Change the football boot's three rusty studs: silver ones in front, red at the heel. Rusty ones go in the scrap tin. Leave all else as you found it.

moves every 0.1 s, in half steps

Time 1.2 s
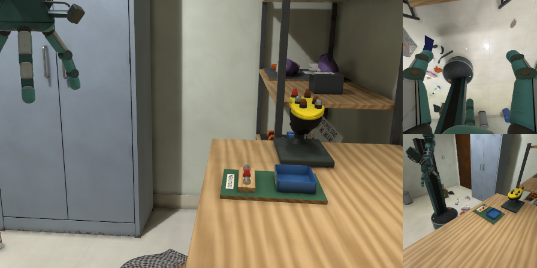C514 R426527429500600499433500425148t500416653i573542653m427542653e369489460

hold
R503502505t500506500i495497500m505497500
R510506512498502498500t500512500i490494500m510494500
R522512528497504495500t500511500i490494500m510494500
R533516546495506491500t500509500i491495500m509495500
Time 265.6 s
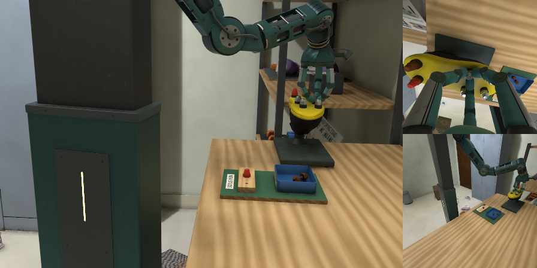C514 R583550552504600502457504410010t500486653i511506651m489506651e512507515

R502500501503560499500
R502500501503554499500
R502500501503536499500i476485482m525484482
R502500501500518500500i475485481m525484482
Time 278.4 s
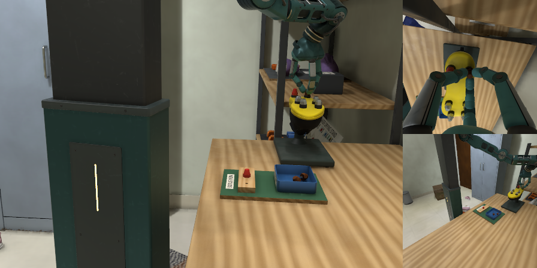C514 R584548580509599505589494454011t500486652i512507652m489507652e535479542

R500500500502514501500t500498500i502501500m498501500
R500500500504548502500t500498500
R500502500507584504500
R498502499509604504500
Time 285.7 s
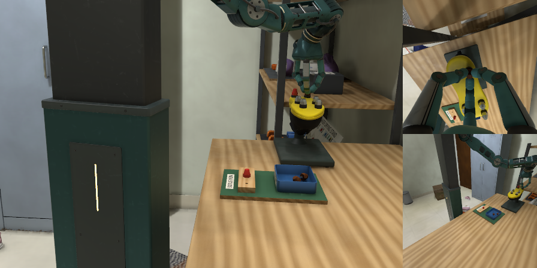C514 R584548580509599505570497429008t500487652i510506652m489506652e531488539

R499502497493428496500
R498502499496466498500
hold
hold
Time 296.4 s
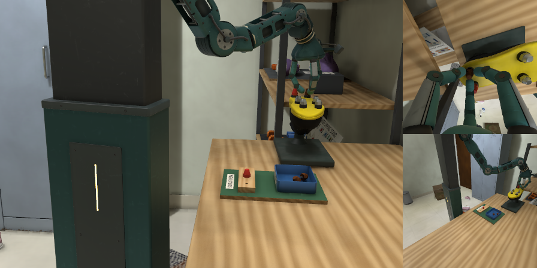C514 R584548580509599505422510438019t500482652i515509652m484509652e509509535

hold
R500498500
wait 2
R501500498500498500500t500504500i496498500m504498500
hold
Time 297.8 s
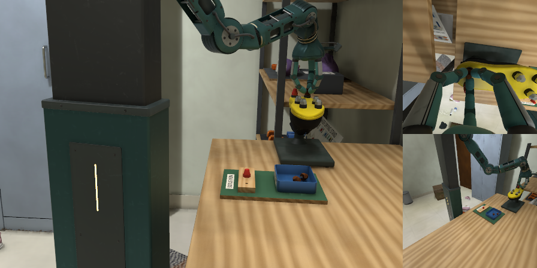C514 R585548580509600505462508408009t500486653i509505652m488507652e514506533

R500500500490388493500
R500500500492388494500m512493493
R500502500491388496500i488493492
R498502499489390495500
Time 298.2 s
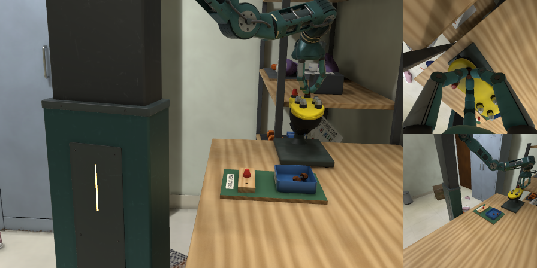C514 R585548580509599505540501408008t500487652i509505652m489506651e526496535

R498502499489394495500
R499502497491400496500
R499500497493430496500
R497500496496468498500
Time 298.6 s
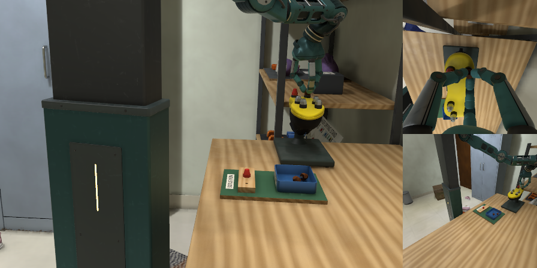C514 R585548580509599506588495452008t500487652i509505652m489506652e535480542

hold
hold
Rt500510495i489493493m511494494
R499500497500504500500t500504498i495497497m505497498
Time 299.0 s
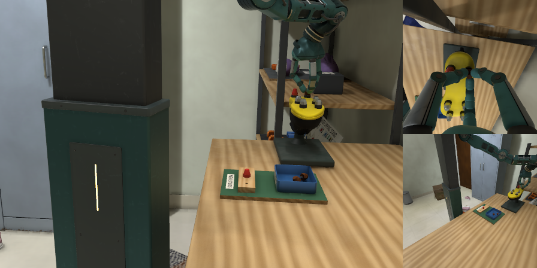C514 R585548580509599506589495455008t500487652i510506652m489506652e535479542

R499500497500506500500t500499500i501500500m499500500
R499500497500512500500
R499500497502546501500t500498500i501501500m498501500
R501502498507582504500t500498500i501501500m498501500
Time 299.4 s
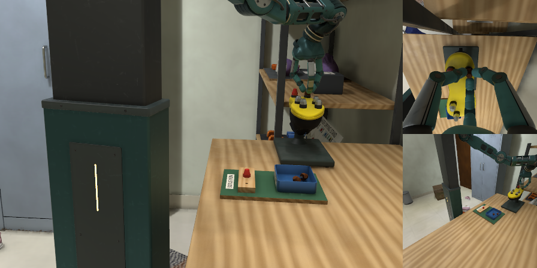C514 R585547580509599505578496438012t500485652i512507653m488507652e534483541

R501502498511606505500t500498500m498501500
R500500500511612505500t500498500i501501500
R500500500511612505500
R497500501511612505500
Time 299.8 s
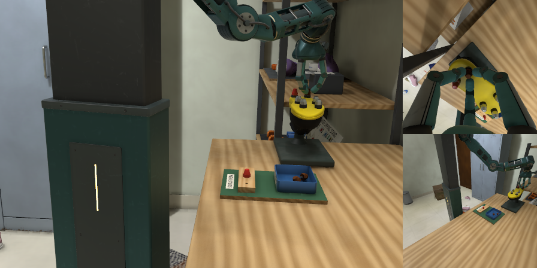C514 R585548579509599505512504401016t500482652i513507653m486508652e523499534

R497500501511612505500i502501500m499501500
R497500501511612505500i502501500
R499500502511612505500i502501500
R499500502509606504500m499501501
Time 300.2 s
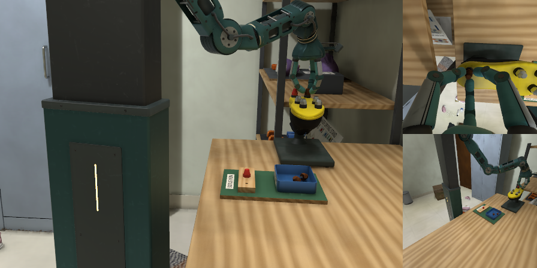C514 R585548579509599505438510422018t500482652i515508653m485509652e512508534

R499498502507572504500
R499500502
R500500500500506500500
hold
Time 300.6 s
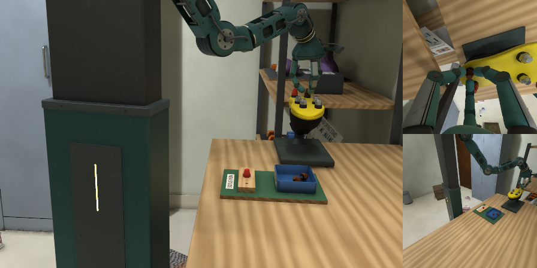C514 R585547580509599505422510438019t500482652i515509653m484509653e510509535

hold
Ri501500500
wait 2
R500502500
hold
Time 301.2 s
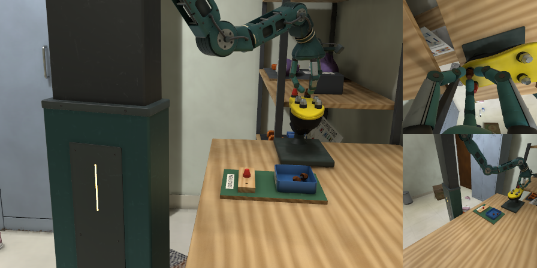C514 R585548580509599505422510438019t500482652i516509653m484509653e510509535

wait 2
Rt500504500i495497500m505497500
R499500502500498500500
Rt500505501m505497500
R500502500500496500500t500505500i495497499m501500499
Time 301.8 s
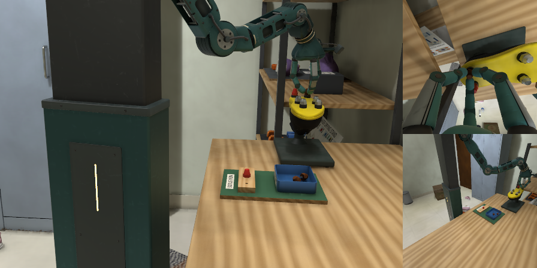C514 R584548580509599505423510437012t500486653i512507653m487507653e510509535

R500502500500496500500t500501499i497498498m504498498
R500502500498490499500t500505496i492495495m509495495
R498502499495454497500t500509494i488493492m514492492
R500502500491416496500t500507496i490495494m511494494
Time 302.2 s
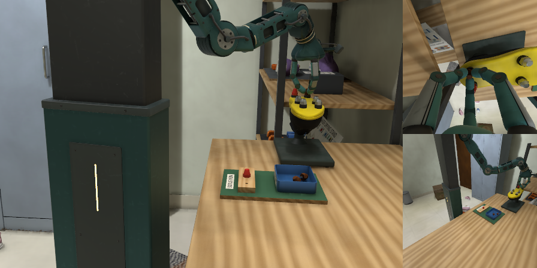C514 R584548580509599505432510427009t500487652i511506652m489507652e510509534

R501500498491394496500i491495495
R501500498491388496500t500508496i489494494m511494494
R501502498491388496500m510494495
R500502500490388493500t500509496m511494495
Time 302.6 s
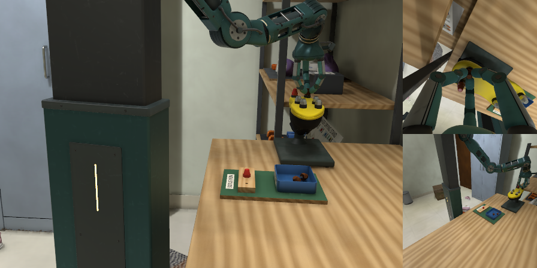C514 R584548580509600505501505400008t500486652i510506652m489506652e520502534

R500502500490388493500t500510496i488493493m512493494
R500502500491390496500t500510495i487492492m512493493
R500502500491396496500
R500502500491402496500
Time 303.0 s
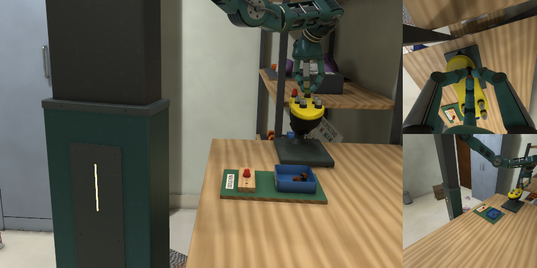C514 R584548580509599505571497429008t500487652i511506652m490506652e531488538

R500502500493430496500
R500502500496466498500t500509496m511493494
Rt500507497i490494494m508495496
Rt500508496i489493493m510494495
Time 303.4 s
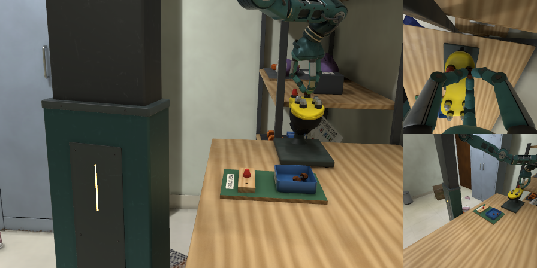C514 R584548580509599505589494455008t500487652i511506652m490506652e536478542

Ri489493493m510494495
Rt500504498i495497497m504497498
R499500497500504500500t500499500i501500500m500500499
Rm499501500
R500500500500506500500t500498500i501501500m499501500
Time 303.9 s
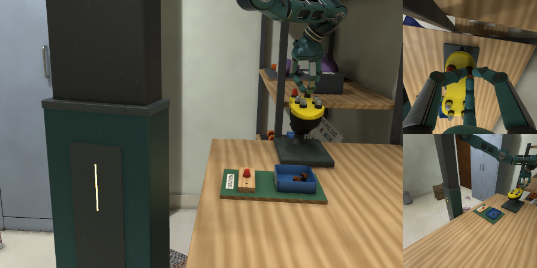C514 R584548580509599505589494454011t500486652i512507653m489507652e535479542

R500500500504532502500t500498500i501501499m498501500
R500500500507570504500t500498500m498501500
R501502498509596504500t500498500i502501500m498501500
R500500500509604504500t500499500
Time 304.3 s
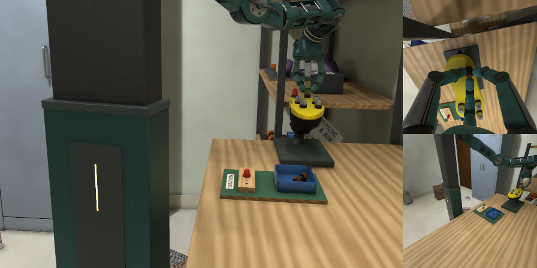C514 R585548580509599505563498422015t500483652i513508652m487508652e530490538

R498500499511606505500i502501500
R497500501511604505500m499501500
R497500501509604504500
R499500502509602504500
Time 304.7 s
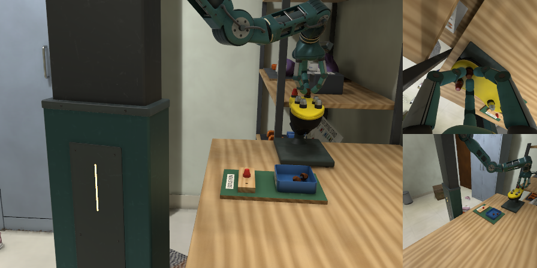C514 R584548580509599505494505400018t500483652i515509652m485508652e519503534

R499500502507574504500
R499500502504536502500t500499500
Rm499500500
R500500500500500500500
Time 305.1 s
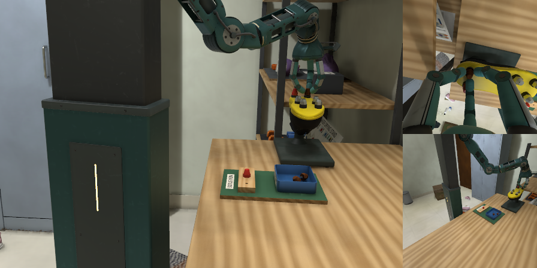C514 R584548580509599505461508408018t500482652i515509652m485509652e514506533

Rm500500501
R498500499500498500500t500504500i497498500m504498500
R498502499500496500500
Rt500504501m505497500
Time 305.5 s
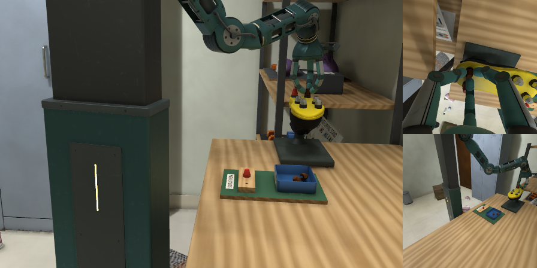C514 R584548580509599505462508408014t500485652i514508652m487507652e514507533

R500500500500496500500t500504500i496498500m504498500
Rt500499500m499500500
R501502498498496499500i496498500
R501502498496468498500t500504498i497498498m506497497
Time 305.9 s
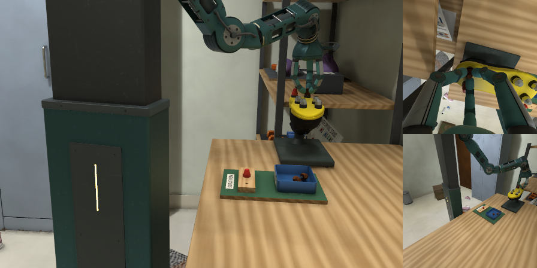C514 R584548580509599505464508407012t500484653i511506653m487507653e514506533

R500502500493430496500t500509497i494496496m511494495
R500500500491406496500
R500500500491398496500t500510496i493496496m510494495
R500500500491396496500t500510495i491495495m511493494
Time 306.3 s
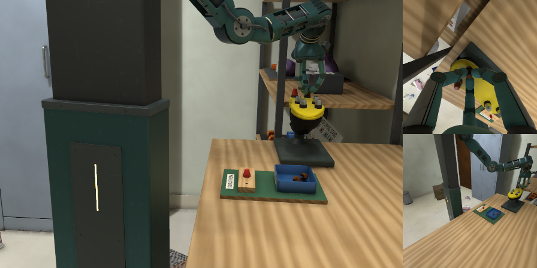C514 R584548580509599505521503402009t500486653i511506652m489506652e522499534

R500500500491396496500t500511495i490494494m512492493
R500502500491398496500t500512494i488493493m513491492
R500500500491398496500m513491492
R498500499493424496500t500509496i491494495m510493495
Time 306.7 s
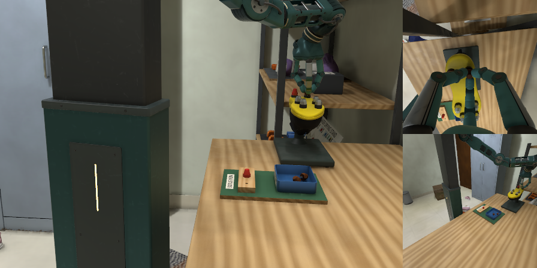C514 R585548580509599505581496441008t500486652i510506652m490506652e533484540

R498500499496464498500t500508496i493495495m509494495
Rt500509496i492495495m509493495
Ri492495495m509493494
Ri492494495m509493494
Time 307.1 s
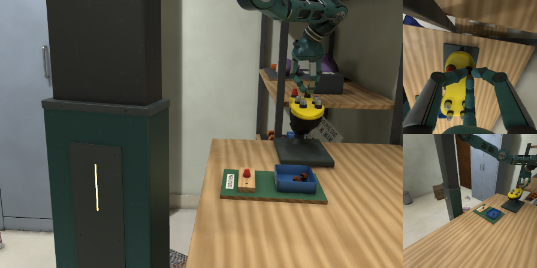C514 R584548580509599506589494455009t500487652i511506652m490506652e535479542

Rt500504499i496497498m504497498
R500500500500502500500t500499500i501500500m499500500
R498500499500504500500t500499500
R498500499500506500500t500498500i501501500m498501500
R500500500504534502500t500498500i502501500m498501500
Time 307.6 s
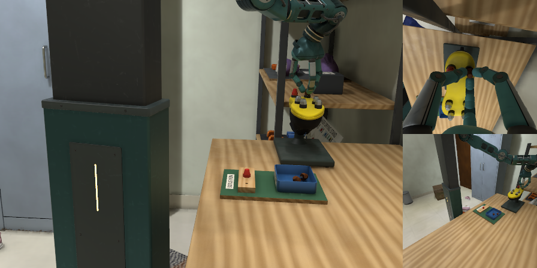C514 R584548580509599505588494453012t500485653i513507652m488507653e535480542

R502502501507576504500t500497500m497502500
R501502498509604504500
R498498499511610505500
R498498499511612505500
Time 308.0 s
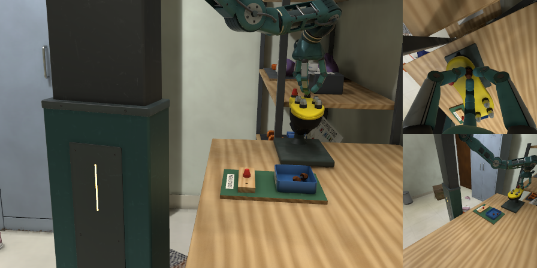C514 R585548580509599505544500410017t500482653i514508652m486508653e526495536

R497500501511612505500i501501500m499501500
R497502501511612505500
R499500502511612505500
R499500502511610505500
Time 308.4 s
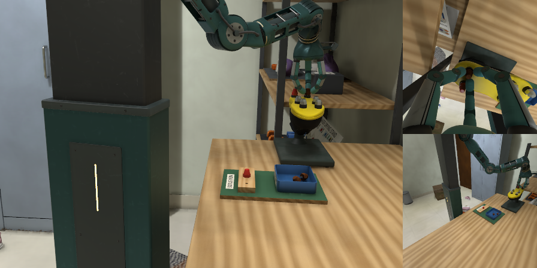C514 R585548580509600505467507406019t500482653i515509652m485509653e515506533

R499500502511610505500
R499500502507580504500
R499500502504538502500i501500500
hold
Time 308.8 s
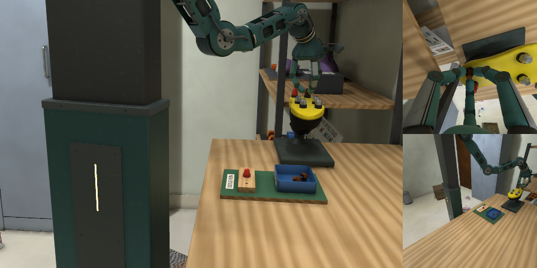C514 R585547580509599505422510438019t500482653i515509652m485509653e510509535

hold
Rt500502500i499500500m501499500
R497500501498498499500t500506500i496498500m504497500
R497502501498496499500
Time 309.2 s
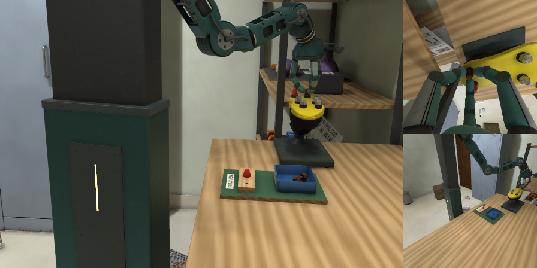C514 R585548580509599505422510438016t500484653i515508652m486508653e510509535

R499502502500496500500t500506500i496498500m505497500
R500502500500496500500t500501500i496497500m501500500
R501502498500490500500t500500499i496497500
R499502497496454498500t500505498i496498498m506497497
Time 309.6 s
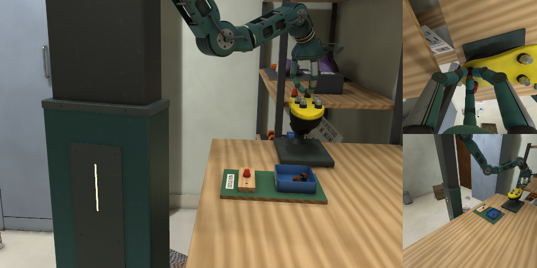C514 R584548580509599505425511435011t500486653i511506653m487507653e510509535

R500502500491416496500t500510496i492495495m511494494
R500502500489394495500t500514494i488493492m516491491
R500502500489388495500t500514493i488493492
R501502498491388496500m514492492
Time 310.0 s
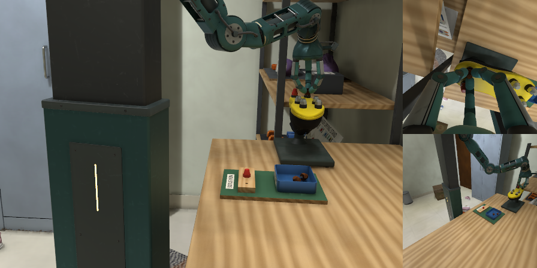C514 R584547580509599505482506402008t500487653i510506652m490506652e517505534

R501502498491388496500m512492493
R501504498489388495500
R501504498489390495500
R501502498489394495500
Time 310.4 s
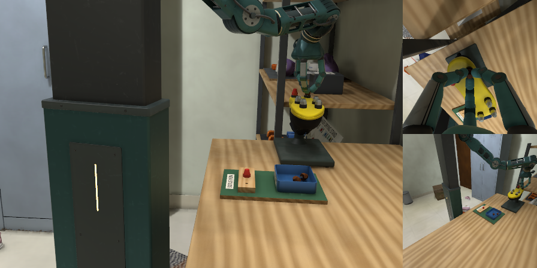C514 R584547580509599505557499418008t500487653i510506652m490506652e528492537

R501504498491400496500
R501502498493430496500i487492492m511492494
R501502498496468498500
hold
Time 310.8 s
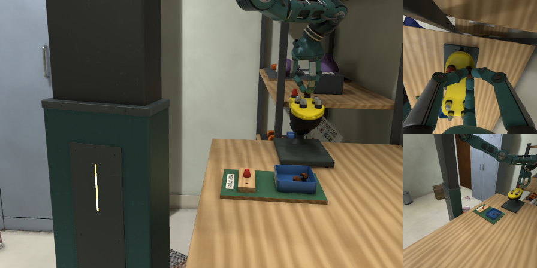C514 R584547580509599506589495455008t500488653i510506652m490506652e535479542

hold
Rt500511494i489492492m511493494
R501502498500504500500t500505498i495496497m505497498
Rt500499500i501500500m499500500
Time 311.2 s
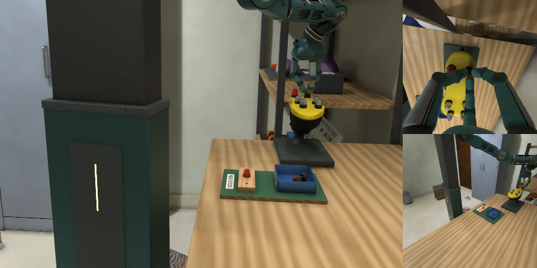C514 R584547580509599506589495455009t500487653i511506652m489506652e536479542

R501502498500512500500t500499500
R501502498502544501500t500498500i501501500m498501500
R501502498505580503500t500498500i501501500m498501500
R500500500509600504500t500497500i503502500m496502500
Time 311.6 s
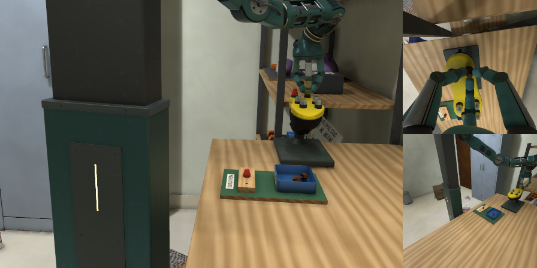C514 R584548580509599504567497426014t500484653i513507653m487507652e532487539

R500500500511604505500t500497500m497501500
R500500500511604505500t500497499
R500500500509602504500t500499499
R499500502509602504500
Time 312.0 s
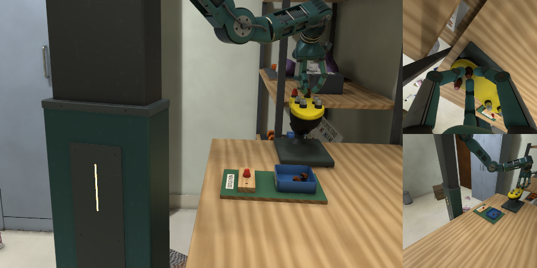C514 R585548579508600505500505400019t500481652i515509653m485509652e521501534

R499500502510596503500m499500500
R497500501508562502500
R497498501
R500500500500504500500
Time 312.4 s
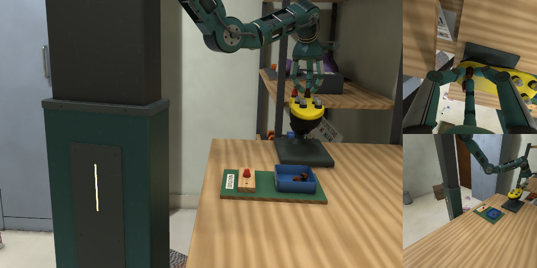C514 R584547580509599506464509407019t500481652i515509653m485509652e514506533

hold
hold
Rt500503500i497498500m502499500
R497500501500498500500t500505500i495497500m504498500
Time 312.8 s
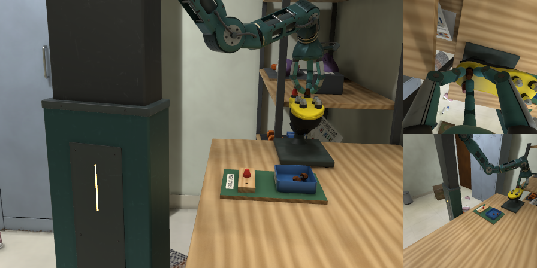C514 R584548580509599505464508407017t500483652i514508653m485509652e514506533

R500500500500496500500
R500500500498496499500t500505500i495497499m504498500
R500500500498496499500t500499500i499499499m504498500
R500502500498490499500t500503498i495497497m504498498
